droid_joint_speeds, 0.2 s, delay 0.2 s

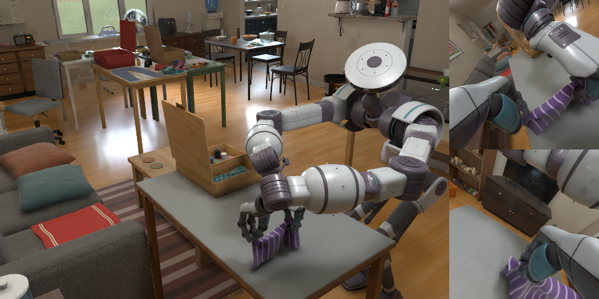R joints 126 1 -85 64 112 -66 -43, 763 303 106, -3 -1 -100, -21 98 0, 0, tips 22 47 154, 30 63 155, 6 59 154. L joints 129 41 -86 52 122 -81 -69, 929 336 136, 0 0 -100, -20 98 0, 0, tips 21 -55 150, 30 -67 153, 6 -67 153. Torso joints 262. Base. Camera 1440 1294 915, -36 -84 -40, -91 41 -3

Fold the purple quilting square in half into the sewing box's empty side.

[0.00, -0.10, -0.01, -0.26, 0.22, -0.19, -0.06, 1.00, 0.000, 0.000, 0.000, 0.000, 0.000, 0.000, 0.000, 0.000, 0.000, -0.01, 0.00, 0.00, 0.01, 0.00, 0.01, 0.00, 1.00, 0.000, 0.000, 0.000, 0.000, 0.000, 0.000, 0.000, 0.000, 0.000, 0.004, 0.000, 0.000, 0.00]
